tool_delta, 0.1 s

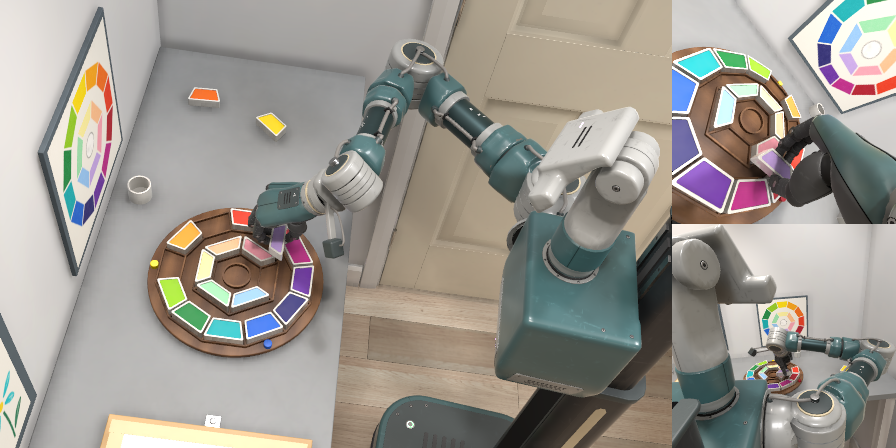R 26 1111 789, 1 98 20, -100 0 5, 20, tips 15 28 124, 24 63 125, 6 62 125, -10 42 56, -22 42 51. Base. Camera 1181, 9 80 59, 99 -11 0

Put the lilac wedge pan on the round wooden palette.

R543509497501500505485t500517495i499492497m499491497r500501500l500500500 B500500500
